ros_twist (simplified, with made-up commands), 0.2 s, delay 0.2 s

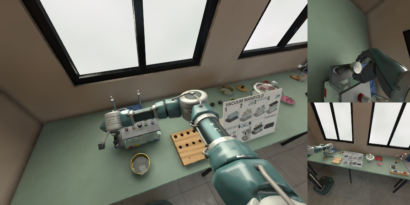R 512 135 109, 18 -22 -96, 55 83 -9, 38, tips 15 20 124, 24 74 125, 6 73 125, -10 40 66, -21 39 60. Base. Head -12 46. Camera 133 -19 703, 68 -14 -72, -21 -98 0

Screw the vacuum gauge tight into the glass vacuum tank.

twist: {linear: {x: 0.002, y: 0.001, z: -0.005}, angular: {x: -0.04, y: 0.02, z: -1.82}}
gripper: {position: 0.020}
thumb: {thumb_x: 0.002, thumb_y: 0.029, thumb_z: -0.008}
index: {index_x: -0.001, index_y: -0.017, index_z: -0.005}
middle: {middle_x: 0.001, middle_y: -0.014, middle_z: -0.005}
ring: {ring_x: 0.000, ring_y: 0.000, ring_z: -0.005}
little: {little_x: 0.002, little_y: -0.002, little_z: -0.005}
cmd_vel: {linear: {x: 0.000, y: 0.000}, angular: {z: 0.00}}
head: {pan: 0.00, tilt: 0.00}
